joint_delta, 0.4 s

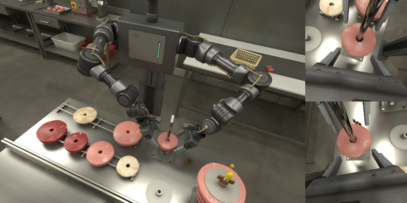R joints 88 -9 -114 75 -31 9 -95, 490 204 115, -5 57 -82, 100 8 0, 92. L joints 83 62 -102 103 -47 17 -134, 482 309 113, 4 -57 -82, -100 -7 0, 92. Torso joints 856. Base. Camera 1033 274 841, -73 -16 -66, -29 95 9

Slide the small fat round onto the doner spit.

R504556490491508535468500 L573454498435396535486500 B500500500
